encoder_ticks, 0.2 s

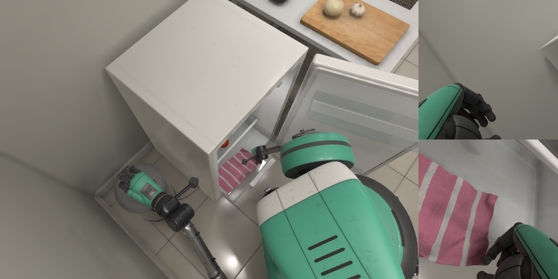R joints 6 27 -7 50 11 -32 74, 180 -456 124, -30 29 -91, 28 -88 -38, 2, tips 15 35 124, 16 60 125, 6 43 74, -10 40 66, -22 39 60. L joints 78 -3 -48 89 8 -43 27, 691 -209 804, 55 -46 -70, -54 44 -72, 20, tips 15 -29 125, 21 -64 125, 4 -64 125, -12 -65 122, -28 -68 109. Torso joints 21. Camera 425 42 1637, 2 -40 -92, -100 5 -5
2114,2351,1963,2620,2170,1684,2889,2,15,35,124,16,60,125,6,43,74,-10,40,66,-22,39,60,2934,2015,1497,3060,2137,1557,2357,20,15,-29,125,21,-64,125,4,-64,125,-12,-65,122,-28,-68,109,21

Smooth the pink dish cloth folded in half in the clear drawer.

2157,2335,1952,2530,2169,1733,2874,4,15,33,125,16,61,126,6,43,74,-10,40,66,-21,39,59,2934,2015,1497,3060,2137,1558,2357,20,15,-29,124,21,-64,125,4,-64,126,-13,-65,122,-28,-68,109,21
